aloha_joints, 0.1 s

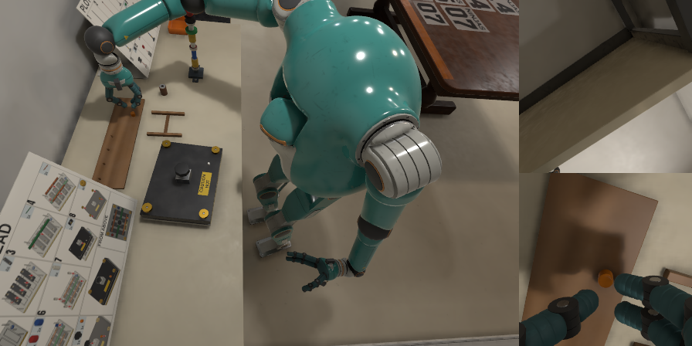R joints 68 60 -59 76 -100 82 23, 541 -343 826, 0 0 -100, -100 -9 0, 11, tips 0 -14 143, 12 15 145, -12 14 145. L joints -11 4 36 25 -42 104 -107, 102 323 610, 97 -19 14, 7 81 58, 126, tips 0 75 145, 12 -74 147, -12 -74 147. Torso joints 469. Base. Camera 380 392 1544, -24 -44 -86, -95 30 12
[-0.197, 0.076, 0.625, 0.437, -0.729, 1.807, -1.870, 1.00, 0.000, 0.075, 0.145, 0.012, -0.074, 0.147, -0.012, -0.074, 0.147, 1.184, 1.055, -1.033, 1.320, -1.738, 1.433, 0.402, 0.09, 0.000, -0.014, 0.143, 0.012, 0.015, 0.145, -0.012, 0.014, 0.145, 0.469, 0.000, 0.000, 0.000]

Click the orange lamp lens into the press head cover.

[-0.197, 0.076, 0.625, 0.436, -0.729, 1.807, -1.870, 1.00, 0.000, 0.075, 0.145, 0.012, -0.074, 0.147, -0.012, -0.074, 0.147, 1.183, 1.055, -1.033, 1.320, -1.738, 1.433, 0.402, 0.17, 0.000, -0.020, 0.145, 0.012, 0.019, 0.146, -0.012, 0.019, 0.146, 0.469, 0.000, 0.000, 0.000]
